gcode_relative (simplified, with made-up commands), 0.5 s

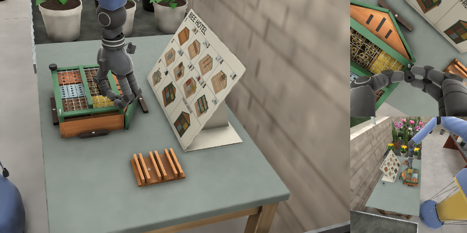R 589 -529 108, 2 -3 -100, 44 -90 3, 11, tips 0 -19 158, 15 14 159, -15 15 160. Base. Camera 282 -1409 754, 40 69 -60, 89 -45 7

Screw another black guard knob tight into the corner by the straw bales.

G91 G1 X11.1 Y4.6 Z-3.9 A0.0 B0.0 C0.0 S0.0
